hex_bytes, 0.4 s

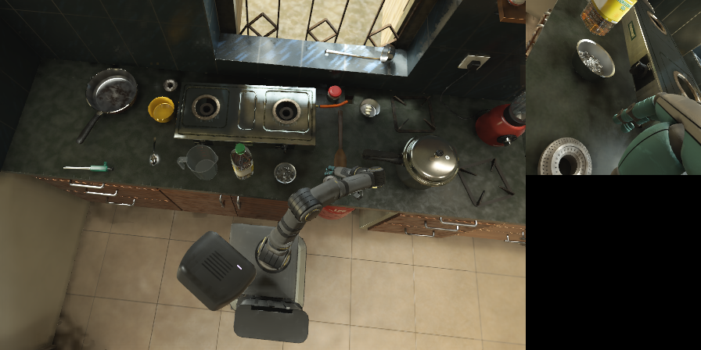R 316 1307 398, 0 100 0, -82 0 58, 81, tips 13 -10 103, 18 89 104, 3 90 105. Base. Camera 1402, 1 95 30, 100 -1 0

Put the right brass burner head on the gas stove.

8138599B8800800800000800800800800800800800800800800800800
